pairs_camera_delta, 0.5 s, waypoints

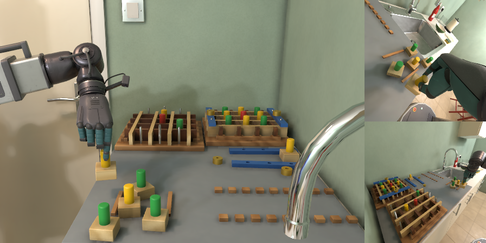R -180 72 803, 0 96 29, 30 28 -91, 1, tips 15 32 121, 16 64 122, 7 32 75, -8 29 68, -16 31 59. Base. Camera 1338, 1 -96 -29

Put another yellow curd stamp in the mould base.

position x=+10 y=-73 z=+103 rotation rx=-0.1 ry=-20.0 rz=-5.8 grip=-1 thumb thumb_x=+1 thumb_y=+11 thumb_z=-4 index index_x=+2 index_y=-12 index_z=-3 middle middle_x=+0 middle_y=-1 middle_z=-4 ring ring_x=+0 ring_y=+0 ring_z=-4 little little_x=+0 little_y=+0 little_z=-1 | base forward=+0 left=+0 turn_left=+0.0
